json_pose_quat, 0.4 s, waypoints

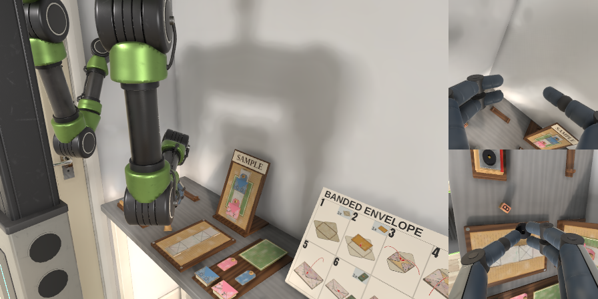R 354 39 129, 36 18 -92, 93 -3 36, 7, tips 0 -12 144, 12 12 146, -12 11 146. L 549 323 516, 83 6 -56, 33 -86 40, 51, tips 0 34 131, 12 -33 133, -12 -33 133. Base. Camera -319 -789 727, 70 62 -36, 66 -75 0
{"right": {"position": [0.354, 0.039, 0.129], "rotation": [0.066, 0.692, 0.693, 0.192], "gripper": 0.007, "thumb": [0.000, -0.012, 0.144], "index": [0.012, 0.012, 0.146], "middle": [-0.012, 0.011, 0.146]}, "left": {"position": [0.549, 0.323, 0.516], "rotation": [0.101, 0.847, 0.247, 0.460], "gripper": 0.051, "thumb": [0.000, 0.034, 0.131], "index": [0.012, -0.033, 0.133], "middle": [-0.012, -0.033, 0.133]}, "base": [0.000, 0.000, 0.000]}

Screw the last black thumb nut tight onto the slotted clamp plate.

{"right": {"position": [0.357, 0.200, 0.179], "rotation": [0.007, 0.757, 0.642, 0.125], "gripper": 0.000, "thumb": [0.000, -0.008, 0.142], "index": [0.012, 0.008, 0.145], "middle": [-0.012, 0.008, 0.145]}, "left": {"position": [0.549, 0.324, 0.516], "gripper": 0.050}}
